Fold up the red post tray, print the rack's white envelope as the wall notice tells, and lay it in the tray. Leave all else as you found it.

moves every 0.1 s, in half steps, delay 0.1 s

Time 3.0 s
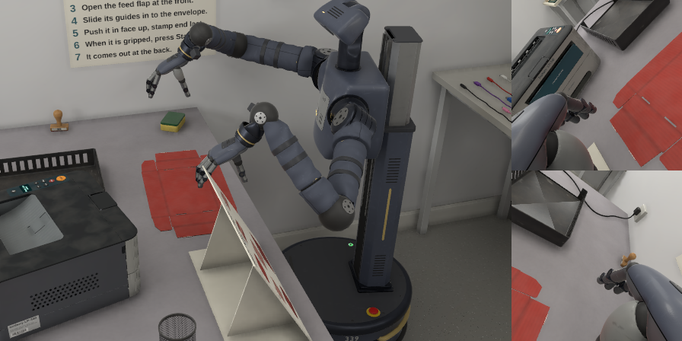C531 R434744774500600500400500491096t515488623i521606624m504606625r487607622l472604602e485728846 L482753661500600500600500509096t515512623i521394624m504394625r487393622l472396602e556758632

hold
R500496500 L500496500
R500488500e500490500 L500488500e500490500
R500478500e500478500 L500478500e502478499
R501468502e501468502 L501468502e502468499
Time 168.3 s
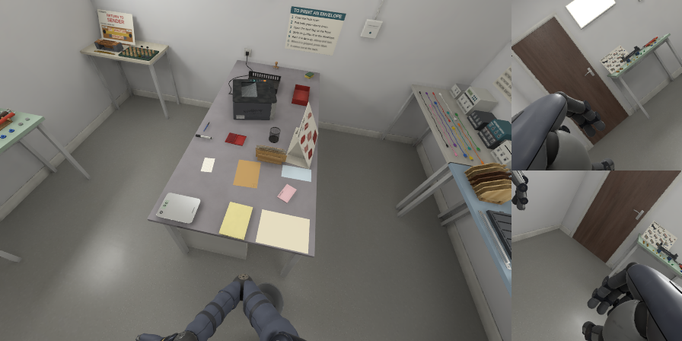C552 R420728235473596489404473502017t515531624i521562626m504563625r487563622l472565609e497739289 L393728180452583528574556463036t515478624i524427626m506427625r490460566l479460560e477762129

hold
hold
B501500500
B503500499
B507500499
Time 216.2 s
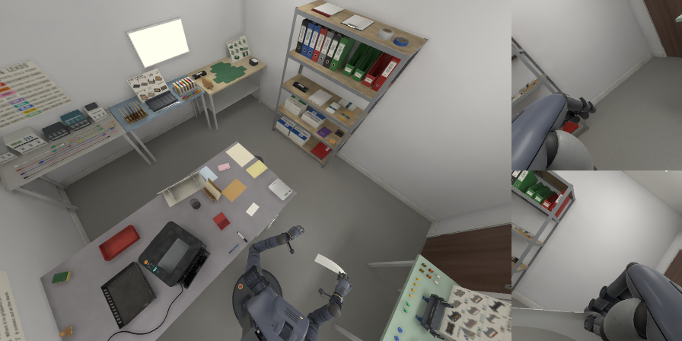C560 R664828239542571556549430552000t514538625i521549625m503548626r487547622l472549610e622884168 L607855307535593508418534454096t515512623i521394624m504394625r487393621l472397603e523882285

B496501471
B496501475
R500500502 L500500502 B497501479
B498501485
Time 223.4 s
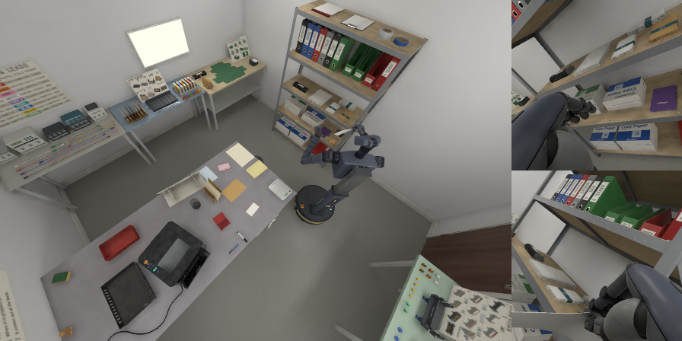C560 R784828584487571569495430571000t514538625i521549625m503548626r487547622l472549610e809884501 L695855586518593531479534408096t515512623i521394624m504394625r487393621l472397603e656882507

B546501523
B542501521
B537501520
B532501517
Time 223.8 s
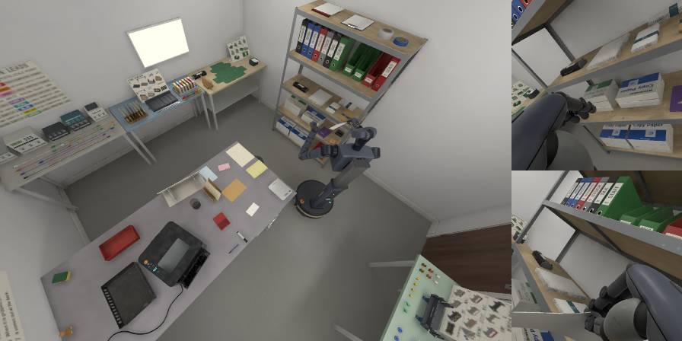C560 R774829609481571567489430571000t514538625i521549625m503548626r487547622l472549610e805884532 L686855604515593532486534407096t515512623i521394624m504394625r487393621l472397603e652882523

R500498496 L502498498 B527501514
R502498496 L502498498 B522501511
B517501508
B511501505
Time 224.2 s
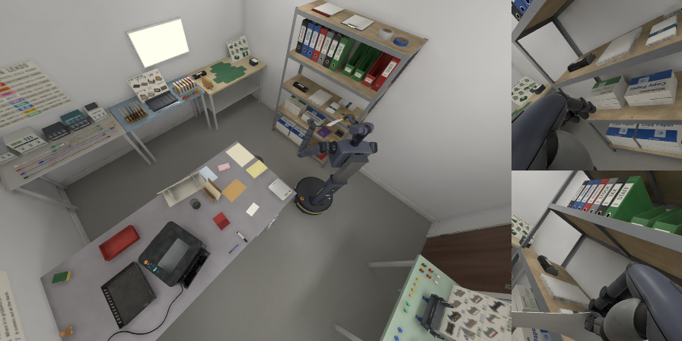C560 R769828620479571567486430570000t514538625i521549625m503548626r487547622l472549610e803884545 L681855612514593533490534407096t515512623i521394624m504394625r487393621l472397603e650882530

B505501503
hold
hold
hold
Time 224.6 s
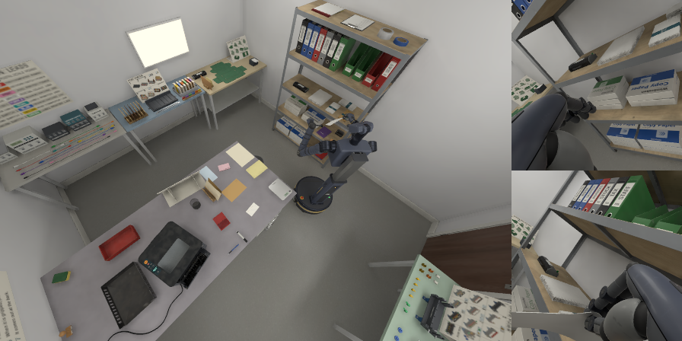C560 R769828621479571567486430570000t514538625i521549625m503548626r487547622l472549610e803884546 L681855613514593533490534407096t515512623i521394624m504394625r487393621l472397603e650882532

hold
hold
hold
hold
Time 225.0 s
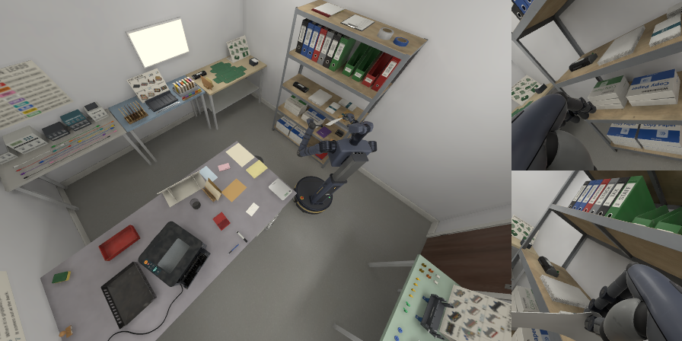C560 R769828621479571567486430570000t514538625i521549625m503548626r487547622l472549610e803884546 L680855613514593533490534407096t515512623i521394624m504394625r487393621l472397603e650882531

hold
hold
B501500500
B504500503
B511500507
